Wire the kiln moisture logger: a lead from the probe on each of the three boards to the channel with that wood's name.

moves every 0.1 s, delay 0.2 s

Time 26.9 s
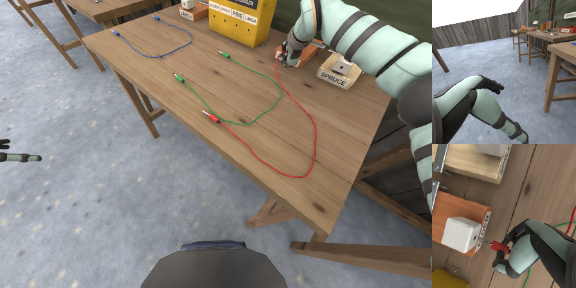C559 R560576392482543588530588463004t514526590i515548592m505538552e587540294 L390577292519581555593503463081t513510603i518411604m503411605e369526195

R504498502
R504499502t502506498i502492496
R501499499t502508497i502491495
hold
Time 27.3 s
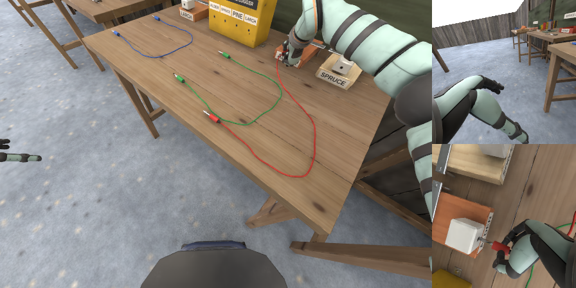C559 R562576393482543588530588463004t514526590i515548592m505538552e586540295 L390577293519581555593502463081t513510603i518411604m503411605e369526196

hold
hold
hold
hold
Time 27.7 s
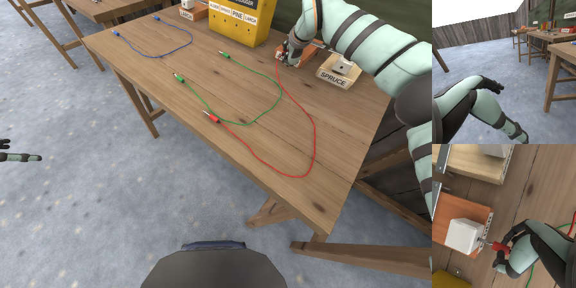C559 R561576393482543588530588463004t514526590i516548592m505538552e586540294 L390577293519581555593503463081t513510603i518411604m503411605e369526195

Ri501490494
Rt502509496
R501499499
R499499497
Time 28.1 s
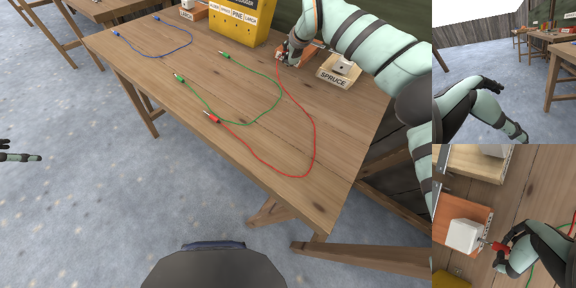C559 R561576393482543588530588463004t514526590i516548592m505538552e586540294 L390577293519581555593502463081t513510603i518411604m503411605e369526196

R497499494
R497498493t502506498i502493496
R497498494t501503499i501495498
R497499495
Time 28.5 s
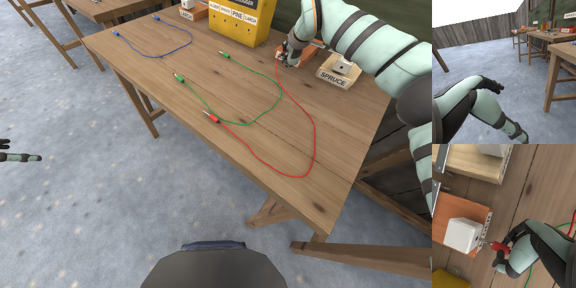C559 R561576392482543588530588463004t515526590i515548592m505538552e587540294 L390577292519581555593502463081t513510603i518411604m503411605e369526195

Ri500495497
hold
R500498498
hold
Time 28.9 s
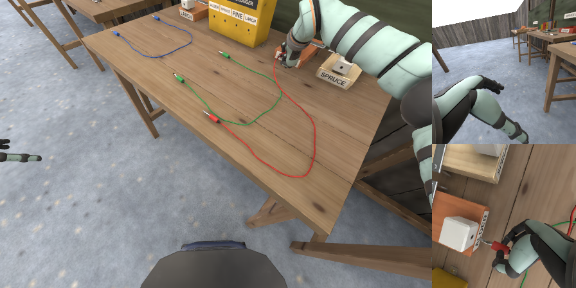C559 R559576390482543588530588463005t515526590i516548592m505538552e588540294 L390577292519581555593503463081t513510603i518411604m503411605e369526195

hold
R501499499500499500500
R501500500502497499500
R502500501503495498500
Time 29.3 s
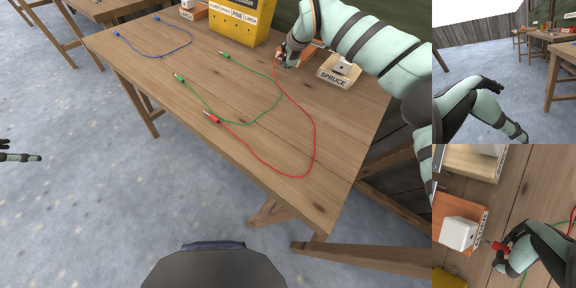C559 R559576390482543588530588463005t515526590i515548592m505538552e588540294 L390577292519581555593503463081t513510603i518411604m503411605e369526195

R503499502502496498500
R504499503
R504499503
R505498503
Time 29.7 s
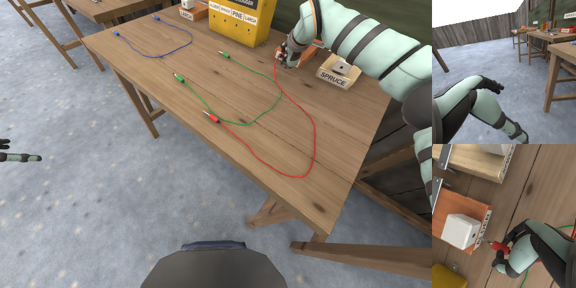C559 R560577391478541588534588467005t515526590i515548592m505538552e589541293 L390577292519581555593503463081t513510603i518411604m503411605e369526195

R505498503
R504498503
R500498498t501504498i501494497
Rt501505498
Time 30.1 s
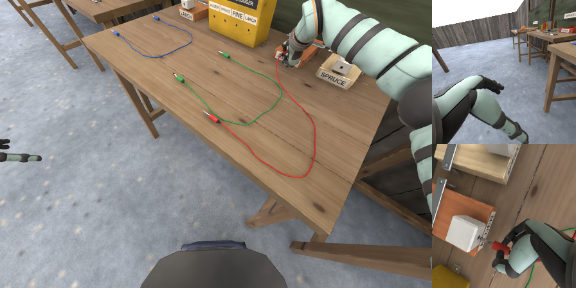C559 R561577393478541588534588467005t515526590i515548592m505538552e587541294 L390577292519581555593503463081t513510603i518411604m503411605e369526195

hold
hold
hold
hold
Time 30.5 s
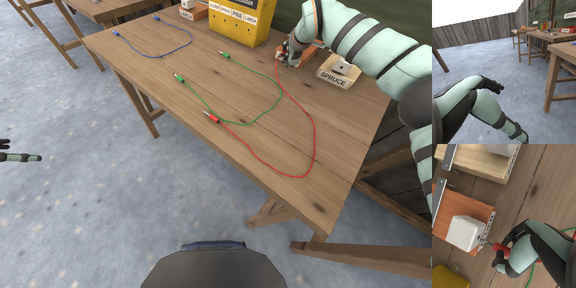C559 R561577393478541588534588467005t515526590i515548592m505538552e587541294 L390577292519581555593503463081t513510603i518411604m503411605e369526195

R499499497t500504499i501495498
R497499495
R496498493
R496498493i501495497
R497499495
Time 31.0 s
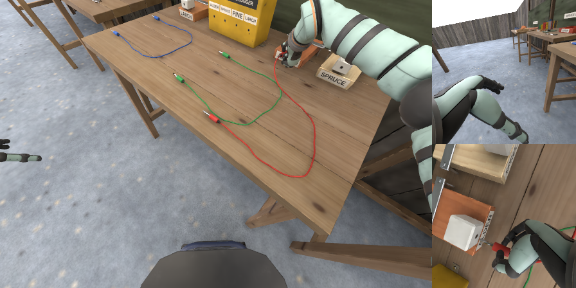C559 R560577392478541588534588467005t515526591i515548592m505538552e588541293 L390577292519581555593503463081t513510603i518411604m503411605e369526195

R499499497
R500498498
hold
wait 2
R501498498
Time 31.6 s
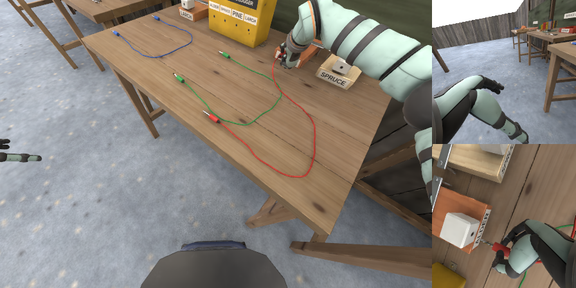C559 R559577390478541588534588467005t515526591i515548592m505538552e589541293 L390577292519581555593503463081t513510603i518411604m503411605e369526195

R503496498500501500500
R504494498500501501500
R504495499
R504497501
R505498502
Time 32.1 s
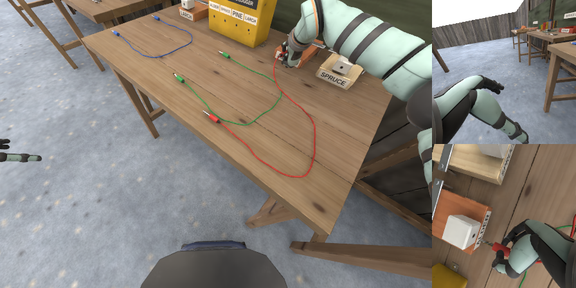C559 R560575390479541589533588467005t515526591i515548592m505538552e590540293 L390577292519581555593503463081t513510603i518411604m503411605e369526195

R505499502
R504499503
R504498503500501500500
R505498502
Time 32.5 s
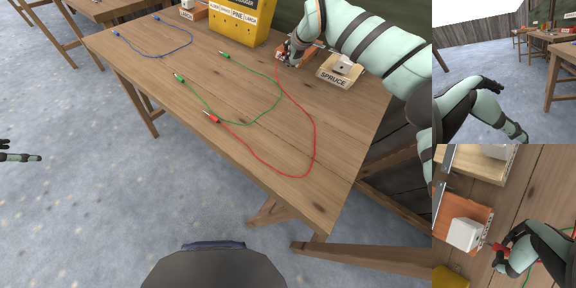C559 R562575392479541589533588467005t515526591i515548592m505538552e589540293 L390577292519581555593503463081t513510603i518411604m503411605e369526195

R504499502
R503499502
hold
R501498499
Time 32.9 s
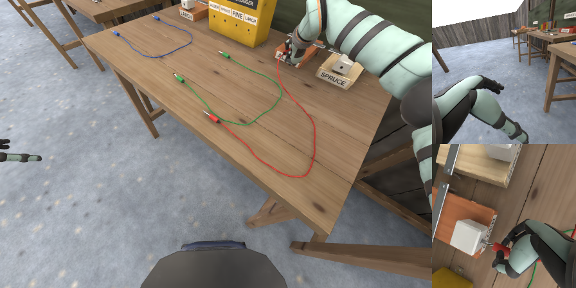C559 R563575393479541589533588466005t515526591i515548592m505538552e588540294 L390577292519581555593503463081t513510603i518411604m503411605e369526195

hold
hold
R501498499
R502498500t501508496i502492495m500500502
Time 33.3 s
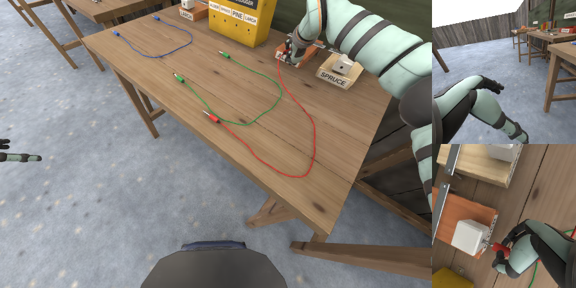C559 R563575394479541589533588467005t515526591i515548592m505538552e587540294 L390577292519581555593503463081t513510603i518411604m503411605e369526195

R503499502t502513494i503488492
R504499503t502514493i503486491m500500501
R506498504500500500500t502515493i503485491
R508498505t502516492i503484490m500500499
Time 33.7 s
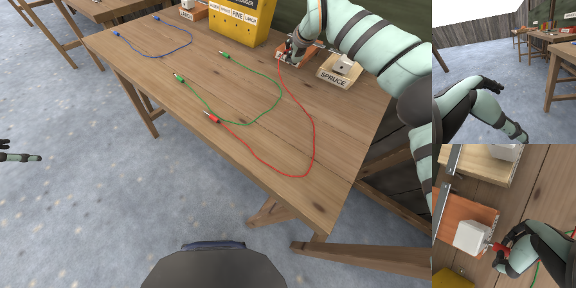C559 R564575394479541589533588466004t515526590i516548592m505538554e587540294 L390577292519581555593503463081t513510603i518411604m503411605e369526195

R508499506t502519490i504481487
R508498506t503522487i505479483
R509498506t505524485i506477481
R508498506t506526482i506475477
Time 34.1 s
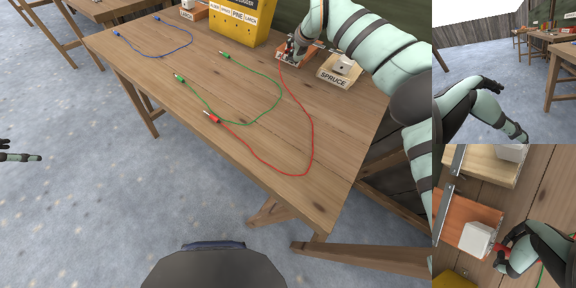C559 R566575397479542588533588466004t513526590i516548592m505538553e584541295 L390577293519581555593502463081t513510603i518411604m503411605e369526196

R507498504t507528480i507474475
R506499503i508473474
hold
Rt506527479i507473475
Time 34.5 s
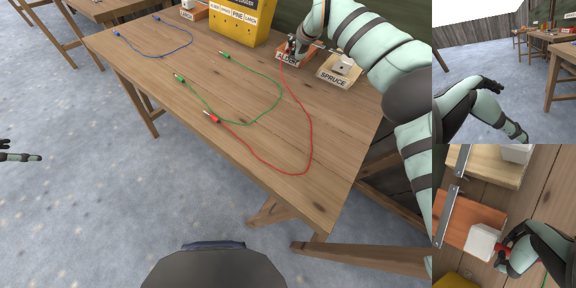C559 R568575399479542588533588466003t512527590i515549593m505538553e581541296 L390577293519581555593502463081t513510603i518411604m503411605e369526196

hold
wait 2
R504499500
R502499498
R501499496
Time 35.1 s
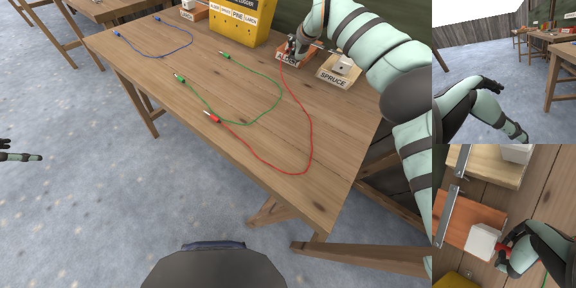C559 R568575399479542589533588466003t512528590i515550593m505538553e581541297 L391577293520581555593502463081t513510603i518411604m503411605e369526197

R500499495
R499499495
hold
R500499496
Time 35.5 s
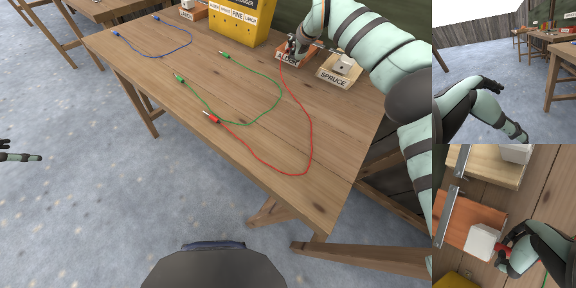C559 R567575398479541589533588466003t512528590i515549593m505538553e582540296 L390577293519581555593503463081t513510603i518411604m503411605e369526195

hold
Rt504522485i505477482
R501499497t501508496i501491495
R501499498t500499500i500501500
R501498498t500499500i500502500
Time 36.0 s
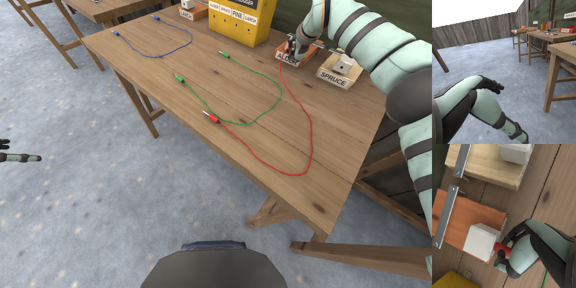C559 R567575398479541589533588466003t513528591i515549593m505538553e582540295 L390577292519581555593503463081t513510603i518411604m503411605e369526195

R501498497t500498500i500503500
R502498497t500498500i500503500
R502498497t501495499i500505499m500500501
R501497496t500491500i499510499m500499505
